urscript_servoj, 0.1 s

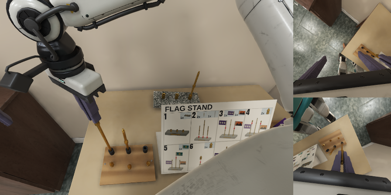R joints 123 11 -111 95 -58 75 -46, 410 -4 290, 0 0 -100, 86 50 0, 9. L joints 126 50 -102 109 -63 97 -102, 399 222 371, 1 -1 -100, 35 -94 1, 128. Torso joints 392. Base. Head -28 46. Camera 141 -38 602, 61 -33 -72, -47 -88 0
servoj([2.1415, 0.1889, -1.9412, 1.6667, -1.0193, 1.3070, -0.8008]) # right
rq_move(237) # right
servoj([2.2030, 0.8702, -1.7830, 1.8950, -1.1046, 1.6997, -1.7735]) # left
rq_move(0) # left
set_torso([0.392])
set_base([0.000, 0.000, 0.0000])
set_head([-0.4890, 0.8042])

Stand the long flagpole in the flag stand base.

servoj([2.1820, 0.2166, -1.9084, 1.6415, -0.9804, 1.3741, -0.8097]) # right
rq_move(255) # right
servoj([2.2030, 0.8693, -1.7830, 1.8948, -1.1045, 1.6996, -1.7729]) # left
set_base([0.000, 0.000, -0.0002])
set_head([-0.4873, 0.8033])
